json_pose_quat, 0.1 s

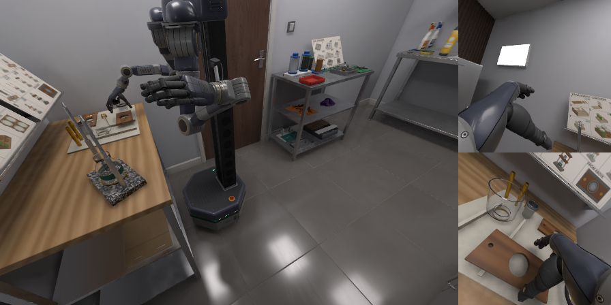R 436 -337 929, -1 8 -100, 100 4 0, 96, tips 15 -11 123, 24 105 125, 6 105 126, -10 40 66, -22 39 59. L 240 475 1221, 92 -28 -26, -38 -63 -68, 96, tips 15 12 123, 21 -106 124, 4 -106 125, -13 -107 122, -28 -104 102. Base. Camera 272 955 1385, -32 -71 -62, -89 45 -5
{"right": {"position": [0.436, -0.337, 0.929], "rotation": [0.029, -0.692, -0.721, -0.026], "gripper": 0.096, "thumb": [0.015, -0.011, 0.123], "index": [0.024, 0.105, 0.125], "middle": [0.006, 0.105, 0.126], "ring": [-0.010, 0.040, 0.066], "little": [-0.022, 0.039, 0.059]}, "left": {"position": [0.240, 0.475, 1.221], "rotation": [0.145, -0.683, 0.406, -0.590], "gripper": 0.096, "thumb": [0.015, 0.012, 0.123], "index": [0.021, -0.106, 0.124], "middle": [0.004, -0.106, 0.125], "ring": [-0.013, -0.107, 0.122], "little": [-0.028, -0.104, 0.102]}, "base": [0.000, 0.000, 0.000]}

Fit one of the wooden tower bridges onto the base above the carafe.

{"right": {"position": [0.436, -0.336, 0.921], "thumb": [0.015, -0.012, 0.123], "index": [0.024, 0.105, 0.124], "little": [-0.021, 0.039, 0.060]}}
